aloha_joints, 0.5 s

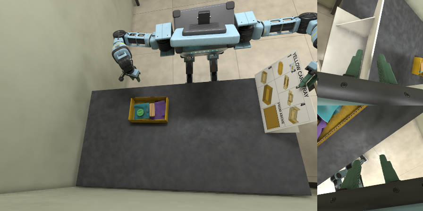R joints 124 108 -72 131 -77 105 48, 278 -479 962, 1 0 -100, -39 -92 -1, 40. L joints 136 96 -80 100 -64 79 17, 455 499 1054, 51 -44 -74, 0 -86 51, 31. Torso joints 343. Base. Camera 907 -64 2036, -36 -21 -91, -3 98 -21
[2.378, 1.670, -1.391, 1.754, -1.109, 1.388, 0.294, 0.28, 2.172, 1.890, -1.260, 2.295, -1.342, 1.838, 0.838, 0.36, 0.343, 0.000, 0.000, 0.000]

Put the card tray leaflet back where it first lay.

[2.376, 1.671, -1.392, 1.748, -1.108, 1.387, 0.286, 0.14, 2.172, 1.890, -1.260, 2.295, -1.342, 1.838, 0.838, 0.36, 0.343, 0.000, 0.000, 0.000]
